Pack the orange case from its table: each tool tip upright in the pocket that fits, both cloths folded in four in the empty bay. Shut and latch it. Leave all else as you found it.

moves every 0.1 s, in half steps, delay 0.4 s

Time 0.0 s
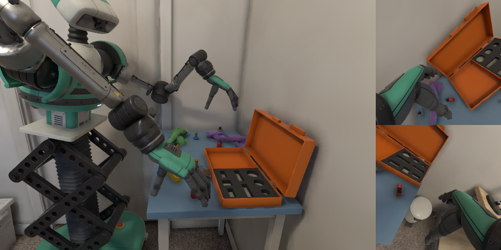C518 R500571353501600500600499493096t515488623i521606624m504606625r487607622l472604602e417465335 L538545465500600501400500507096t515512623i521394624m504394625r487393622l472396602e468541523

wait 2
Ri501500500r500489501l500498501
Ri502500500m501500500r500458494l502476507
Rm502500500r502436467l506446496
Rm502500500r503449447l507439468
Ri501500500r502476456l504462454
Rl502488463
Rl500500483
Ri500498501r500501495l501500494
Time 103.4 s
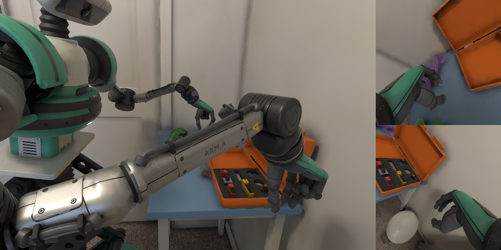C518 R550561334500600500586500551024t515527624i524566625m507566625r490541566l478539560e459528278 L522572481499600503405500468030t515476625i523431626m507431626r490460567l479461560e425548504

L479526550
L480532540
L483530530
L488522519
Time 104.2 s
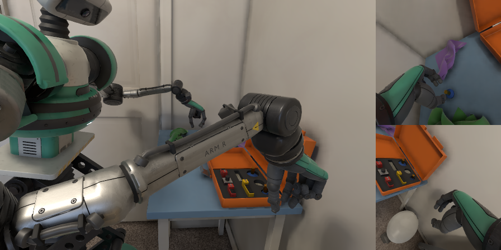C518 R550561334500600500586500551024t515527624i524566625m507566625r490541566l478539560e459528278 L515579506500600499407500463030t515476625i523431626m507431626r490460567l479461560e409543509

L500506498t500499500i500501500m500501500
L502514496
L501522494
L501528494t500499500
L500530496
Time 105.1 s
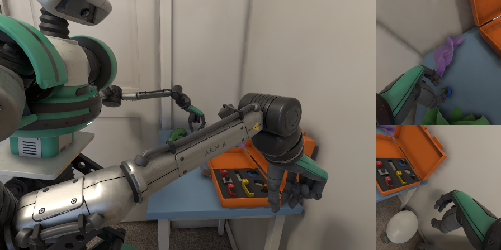C518 R550561334500600500586500551024t515527624i524566625m507566625r490541566l478539560e459528278 L515586506500600500407500463028t515475625i523432626m507432626r490460567l479461560e407545508

L500502500
hold
hold
Lt500496500i500503500m500504500
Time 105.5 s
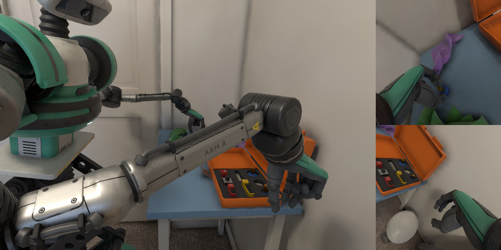C518 R550561334500600500586500551024t515527624i524566625m507566625r490541566l478539560e459528278 L515590506500600500407500463027t515474625i523432626m507432626r490460567l479461560e407546507

Lt500494500i500506500m500506500
Lm500506500
Lt500495500i500506500m500506500
Lt500495500i500506500m500506500
Lt500495500i500506500m500506500
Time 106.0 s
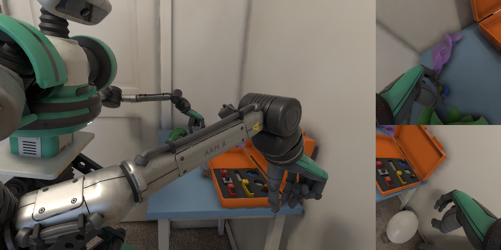C518 R550561334500600500586500551024t515527624i524566625m507566625r490541566l478539560e459528278 L515590506500600500407500463024t515472625i523433626m507434626r490460567l479461560e407546507

Lt500495500i500506500m500506500
Lt499499499i500506499m500501499
Lt500497499i500502499m500503498
Lt500492497i499502498m499505497r500500498l500500499
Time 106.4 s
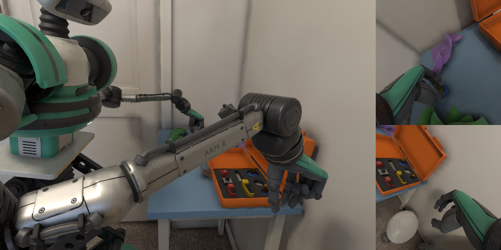C518 R550561334500600500586500551024t515527624i524566625m507566625r490541566l478539560e459528278 L515590506500600500407500463010t515466625i524441626m507441626r490460567l479461560e407546507

Lt501489497i499502499r500500497l501500497
hold
Lr500500497l501500497
Lt501492498i499504499r500500497l500500498
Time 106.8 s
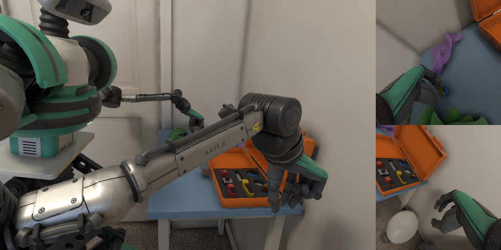C518 R550561334500600500586500551024t515527624i524566625m507566625r490541566l478539560e459528278 L515590506500600500407500463007t515466625i524445625m507443626r490460567l479461560e407546507

Lr500500497l500500498
L500498500t500493498r500500497l500500498
L500488500
L500476500r500499498l500499498
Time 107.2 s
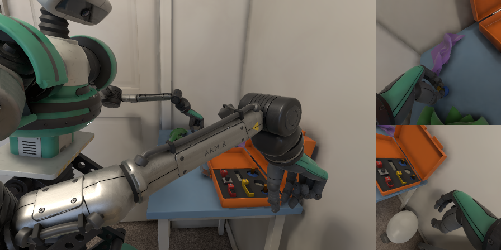C518 R550561334500600500586500551024t515527624i524566625m507566625r490541566l478539560e459528278 L515590506500600500407500463005t515464624i524444626m506443626r490460563l479461556e407546507

L500460500
L500448498
L505446487500502500500r500499499l500499499
L511454475500504500500
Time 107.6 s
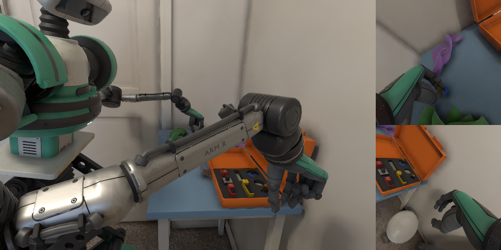C518 R550561334500600500586500551024t515527624i524566625m507566625r490541566l478539560e459528278 L515589506500600500407500463005t515464624i523444626m506443626r490460560l479461554e407545507

L521468452500506500500
L531482434500508500500r499499499
L536492422500510500500
L538496418500512500500
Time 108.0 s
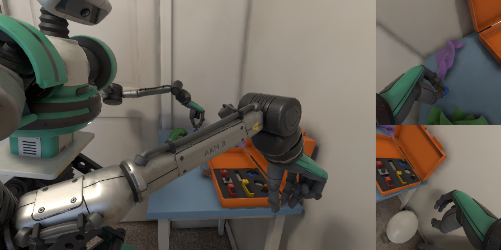C518 R550561334500600500586500551024t515527624i524566625m507566625r490541566l478539560e459527278 L515578504500600500407500464005t515464624i523444626m506443626r490459558l478459553e408543509

L537498416500512500500
L537498416500512498500t500492497i499505498
L537496416498512498500t500493498i499504499
L535496416498512500500
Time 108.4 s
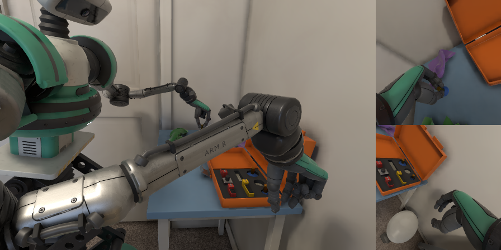C518 R550561334500600500586500551024t515527624i524566625m507566625r490541566l478539560e459528278 L522575490500600500405500469005t515464624i523444626m506443626r490458557l478459552e417544508

L535496416500510500500
L537498416500510498500t501492498i500504498m500504499
L538498418500510498500
L538496418500512500500
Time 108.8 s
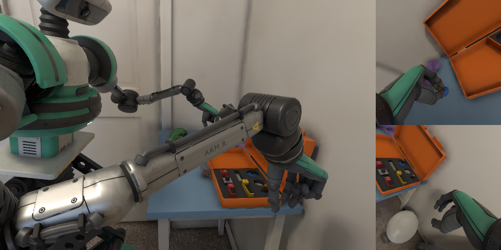C518 R550561334500600500586500551024t515527624i524566625m507566625r490541566l478539560e459528278 L530575472500600500402500478005t515464624i523445626m506443626r490458557l478459552e430550502

L535496416500512500500
L535496416500510498500
L536498418498510498500t501492498m500505498
L536498418498512500500t501491497m500506497r500499499l500500499
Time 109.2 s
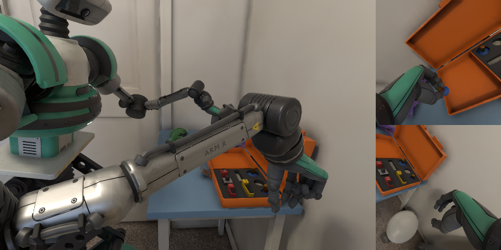C518 R550561334500600500586500551024t515527624i524566625m507566625r490541566l478539560e459528278 L538574454500600500401500485004t515464624i524445625m506443626r490458557l478459552e442554492

L535498416500512500500t501489496i499505498
L537496416500510498500
L538496418500510498500t501490497r500499499
L536496418500512498500
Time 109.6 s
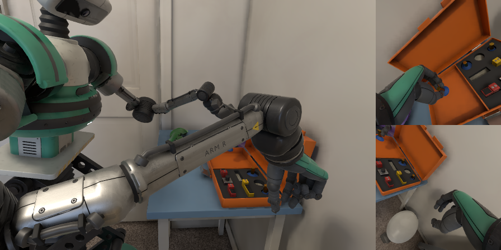C518 R550561334500600500586500551024t515527624i524566625m507566625r490541566l478539560e459528278 L546574437500600500400500494004t515464625i524445625m506443626r490458557l478459552e454555481

L535496416500512498500
L534498418500510500500
L531502428500508500500
L524508443500508498500
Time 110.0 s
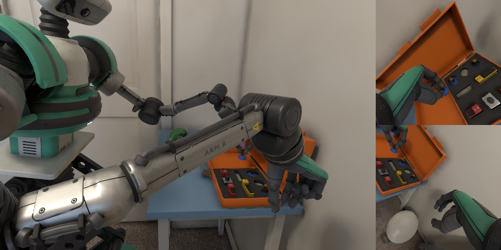C518 R550561334500600500586500551024t515527624i524566625m507566625r490541566l478539560e459528278 L554574419500600500400500502004t515463624i524446625m506444626r490457556l478459551e464552468

L516518464
L508524483498502498500
L502530496t501491497i498504499m500505498
L500530498t501493498i499503499m500504498
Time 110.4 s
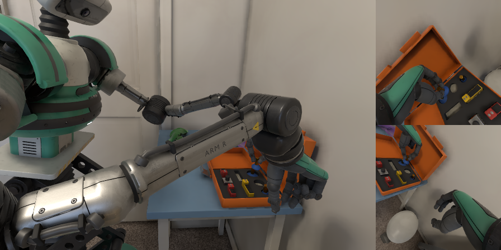C518 R550561334500600500586500551024t515527624i524566625m507566625r490541566l478539560e459528278 L561574402499600501400499509004t515463624i524446625m506444626r490457556l478459551e471548455

L500522500r500501500
L500514500r500501501
Ll501500501
hold
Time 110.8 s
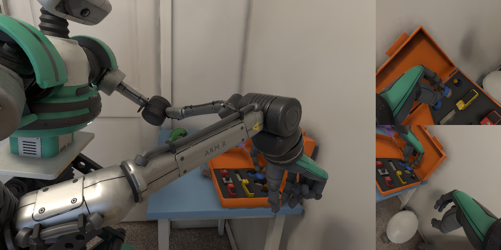C518 R550561334500600500586500551024t515527624i524566625m507566625r490541566l478539560e459528278 L563580399500600500401500511004t515464624i524445625m507444626r490457556l478459551e472547451

hold
L500500500500500502500
L500502502498500504500
L500502502497500506500
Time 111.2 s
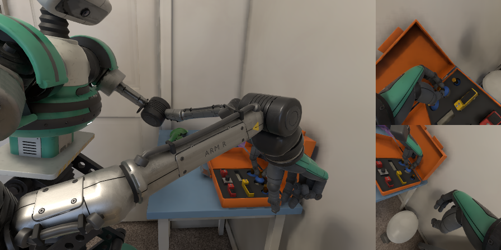C518 R550561334500600500586500551024t515527624i524566625m507566625r490541566l478539560e459528278 L563582399500600500401500511004t516464624i524445625m507444626r490458557l478459552e471548451

L502504504495500509500
L504506504493500511500
L504506504493500511500
L502502504497500506500
L500500502498500504500
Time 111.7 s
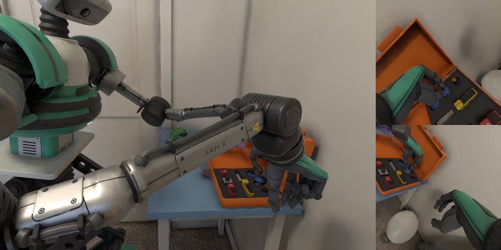C518 R550561334500600500586500551024t515527624i524566625m507566625r490541566l478539560e459528278 L563583399497600499401497511004t516464624i524445625m507444626r490458557l479459552e471548450

hold
L500500500
hold
hold
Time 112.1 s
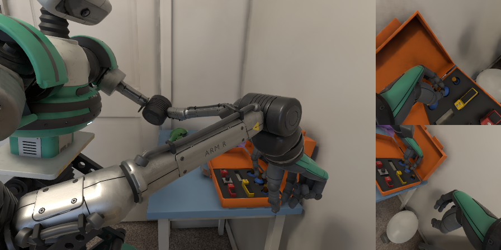C518 R550561334500600500586500551024t515527624i524566625m507566625r490541566l478539560e459528278 L564584399490599495401491511004t516464624i524445625m507444626r490458557l479459552e473546449

L500500500
L500502500
L498504500
L498504500
L500504500
L500504500
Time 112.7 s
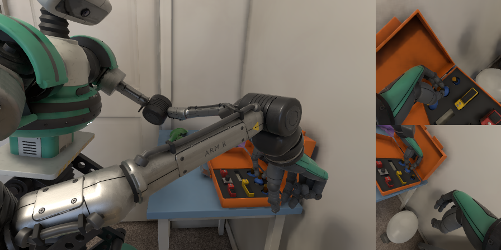C518 R550561334500600500586500551024t515527624i524566625m507566625r490541566l478539560e459528278 L564584400489599494401490511004t516464624i524445625m507444626r490458557l479459552e473546449

hold
hold
hold
L500500500
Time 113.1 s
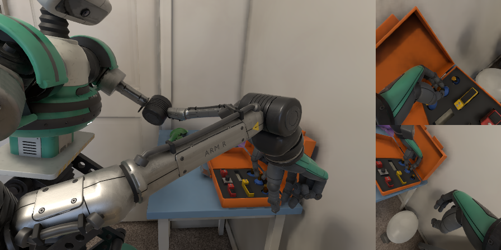C518 R550561334500600500586500551024t515527624i524566625m507566625r490541566l478539560e459528278 L564585400489599494401490511004t516464624i524445625m507444626r490458557l479459552e473546449

hold
L500502500
L500502500
L500504500
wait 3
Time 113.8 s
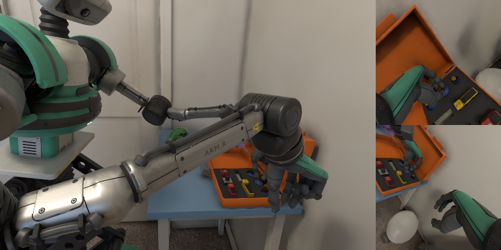C518 R550561334500600500586500551024t515527624i524566625m507566625r490541566l478539560e459528278 L564586400489599494401490511004t516464624i524445625m507444626r490458557l479459552e473546448

L500502500
hold
L498504500
L498504502
L500504502
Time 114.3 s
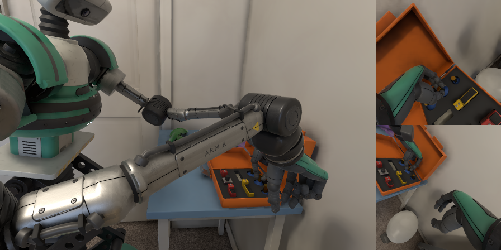C518 R550561334500600500586500551024t515527624i524566625m507566625r490541566l478539560e459528278 L564587399489599494401490511004t516464624i524445625m507444626r490458557l479459552e473546448

hold
hold
hold
Lt501496499i499502499m500502499
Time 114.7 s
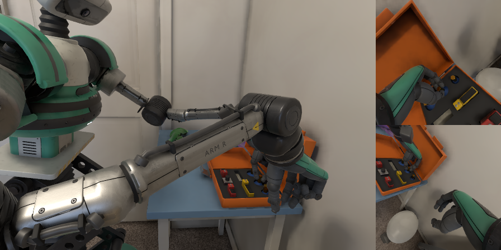C518 R550561334500600500586500551024t515527624i524566625m507566625r490541566l478539560e459528278 L564588400489599494401490511004t516464624i524445625m507444626r490458557l479459552e472547448

Lt499500500i500501500m500501500
Lt500501500i500499500m500499500
Lt500501500i500498500m500498500
Lt500502500i500497500m500497500
Lt500503500i500497500m500497500
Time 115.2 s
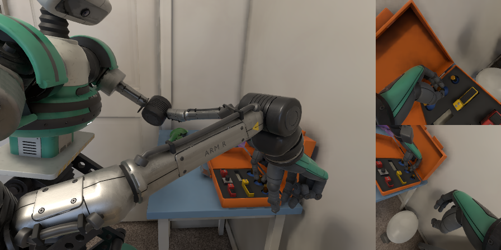C518 R550561334500600500586500551024t515527624i524566625m507566625r490541566l478539560e459528278 L564588400489599494401490511005t516464624i524445625m507444626r490458557l479459552e472547448

Lt500508500i500491500m500491500r500502502l500501502
Lr500502504l500501504
Lt500504499m500495499r500503504l500501503
Lt500501500m500499500r500500505
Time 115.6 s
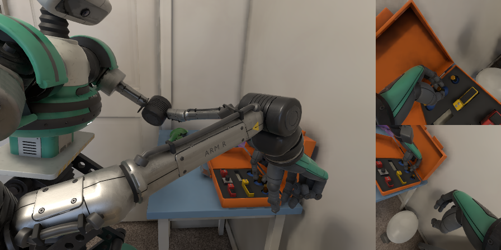C518 R550561334500600500586500551024t515527624i524566625m507566625r490541566l478539560e459528278 L564588400489599494401490511009t516467625i524443625m507441626r490458557l479459552e472547448

Lr500500504l500500502
Ll500500503
Lr500500502l500500502
Ll501500502
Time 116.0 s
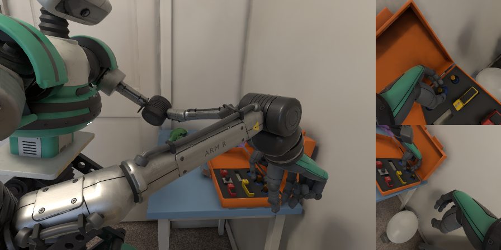C518 R550561334500600500586500551024t515527624i524566625m507566625r490541566l478539560e459528278 L564588400489599494401490511024t515473624i524434625m507434625r490460561l478460555e472547448

Lr500500501
hold
Ll500501501
L498496500t500503500i500496501m500496500
L498488500e505494508
L498474500i500496500
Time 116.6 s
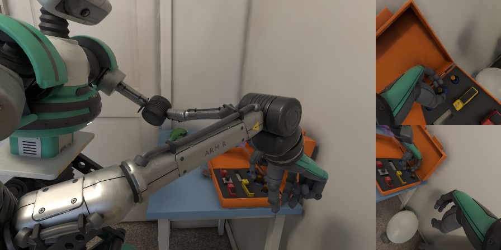C518 R550561334500600500586500551024t515527624i524566625m507566625r490541566l478539560e459528278 L564588400489599494401490511024t515473625i524434625m507434626r490460566l479460559e472547448

L496460500
L487454505
L475454515502502496500
L459462527505504491500
L442472538507504487500e469526570
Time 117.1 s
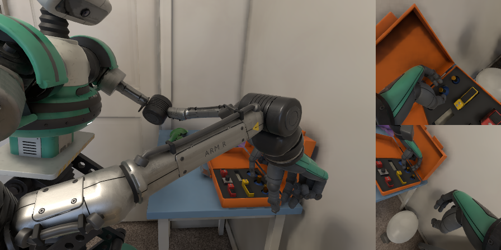C518 R550561334500600500586500551024t515527624i524566625m507566625r490541566l478539560e459528278 L564585400490599494401490511030t515476625i524430626m507430626r490460566l478461560e473546449

L431480548507504487500e460528581
L427488554505504491500e452526578
L430494558504506496500
L432498563
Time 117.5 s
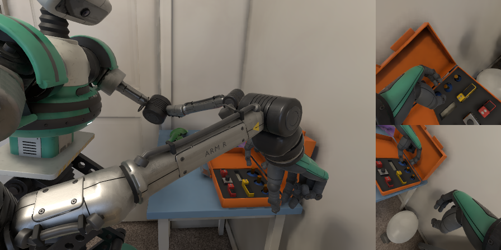C518 R550561334500600500586500551024t515527624i524566625m507566625r490541566l478539560e459528278 L559576403493600496401494512031t515476625i524429625m507430626r490460566l478461560e471548455

L435502565500504502500
L435504565500504504500
L435504567500506502500
L435502567
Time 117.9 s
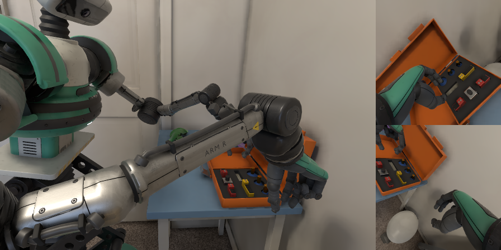C518 R550561334500600500586500551024t515527624i524566625m507566625r490541566l478539560e459528278 L544573414501600500401501516031t515476625i524429625m507430626r490460566l478461560e461553472

L435502565500504502500
L435502565500504502500
L435502567500504502500
L437502567500504502500
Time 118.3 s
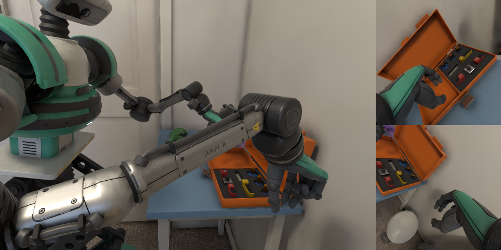C518 R550561334500600500586500551024t515527624i524566625m507566625r490541566l478539560e459528278 L530573427501600500402501519031t515476625i524429625m507430626r490460566l478461560e448555487

L435502567500504502500e413428570
L435502567500504502500
L442502560
L454504545500504500500e442408536
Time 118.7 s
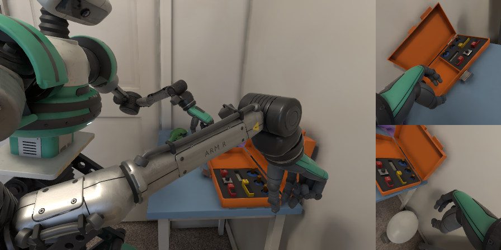C518 R550561334500600500586500551024t515527624i524566625m507566625r490541566l478539560e459528278 L516573441501600500402501522031t515476625i524429625m507430626r490460566l478461560e431550501

L465502534e447452516
L467504532500502502500e441508492
L466514536e429548473
L462524542e424548466
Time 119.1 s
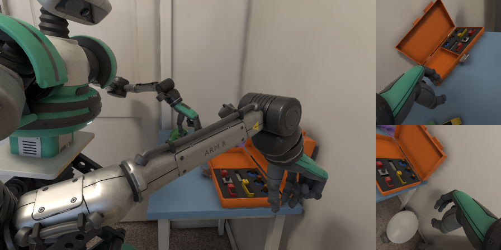C518 R550561334500600500586500551024t515527624i524566625m507566625r490541566l478539560e459527278 L502574455500600500403500524031t515476625i524429625m507430626r490460566l478461560e413532515

L466534538e436534469
L475538529
L486532520
L491522513
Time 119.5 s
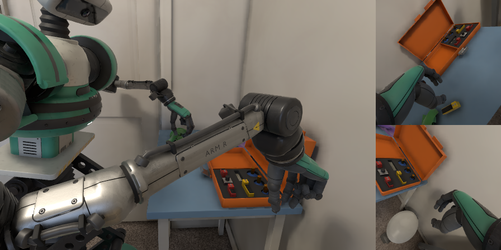C518 R550561334500600500586500551024t515527624i524566625m507566625r490541566l478539560e459527278 L495575462501600499404501527031t515476625i524429625m507430626r490460566l478461560e399531514

L495512507
hold
hold
L500506496t500499500i500502500m500501500
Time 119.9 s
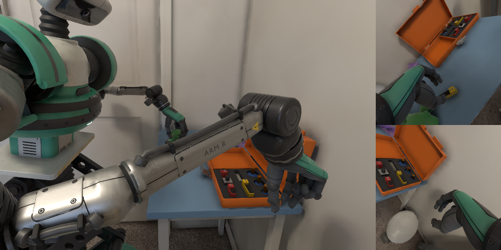C518 R550561334500600500586500551024t515527624i524566625m507566625r490541566l478539560e459528278 L490582468500600500404500527031t515476625i524429625m507430626r490460566l478461560e388536508

L497512494
L497520494
L497526494
L497528494
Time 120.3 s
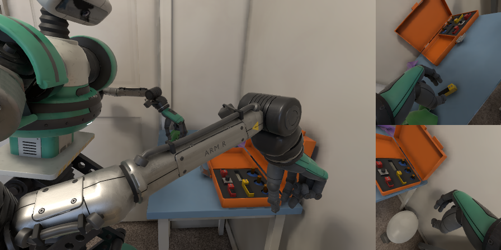C518 R550561334500600500586500551024t515527624i524566625m507566625r490541566l478539560e459528278 L489584469500600500404500526031t515476625i524429625m507430626r490460566l478461560e387536508

L498526498
L500520500
L500514500
hold
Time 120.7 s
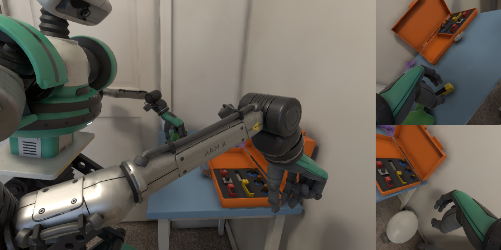C518 R550561334500600500586500551024t515527624i524566625m507566625r490541566l478539560e459528278 L488588468500600500404500527029t515475625i524431625m507431626r490460566l478461560e387537507

hold
hold
Lt500494500i500505500m500506500
hold
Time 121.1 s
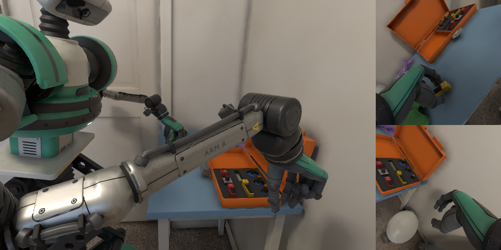C518 R550561334500600500586500551024t515527624i524566625m507566625r490541566l478539560e459528278 L488593468500600500404500527029t515475625i524431625m507431626r490460566l478461560e387538507

Lt500494500i500505500m500506500
Lt499495500i500505500m500506500
Lt499495500i500505500m500506500
Lt500495500i500505500m500506500
L500500500t500497499i499501500m500502499
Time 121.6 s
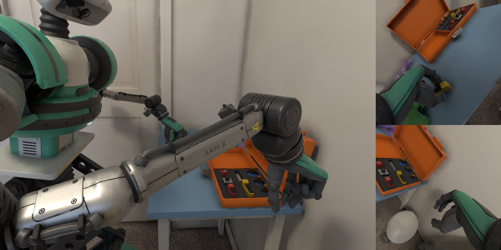C518 R550561334500600500586500551024t515527624i524566625m507566625r490541566l478539560e459528278 L488593467500600500404500527021t516471625i524435625m507435626r490460566l478461560e387538507

Lt501493498i499502499m499503498r500500499l501500499
Lt501488496i499504498m499505497r500500497l501500497
Lt501486496i499506498m499507497
Lt501487496r500500497l501500497
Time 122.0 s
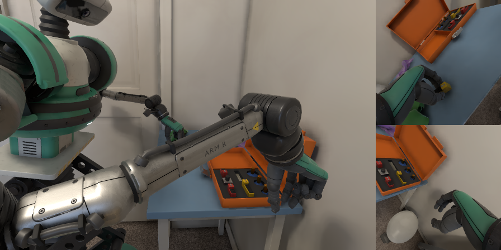C518 R550561334500600500586500551024t515527624i524566625m507566625r490541566l478539560e459528278 L488593467500600500404500527013t515468625i524440626m507440627r490460566l478461560e387538507

Lr500500497l501500497
hold
Lr500500497l500500498
Lr500500497l500500498
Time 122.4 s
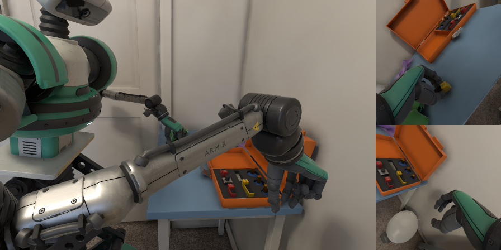C518 R550561334500600500586500551024t515527624i524566625m507566625r490541566l478539560e459528278 L488593467500600500404500527011t515466625i524440625m506440626r490460563l479461557e387538507

L500494500
L500486500
L500470500t500488496r500499498l500499499
L500454500
L504446496
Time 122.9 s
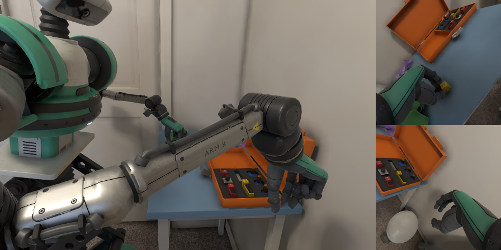C518 R550561334500600500586500551024t515527624i524566625m507566625r490541566l478539560e459528278 L488593467500600500404500527011t515466625i524440625m506440626r490460559l479461554e387538507

L511448489r499499499l500499499
L525458473500496500500
L544472455500494500500
L551486448500492500500r500498499l500499499
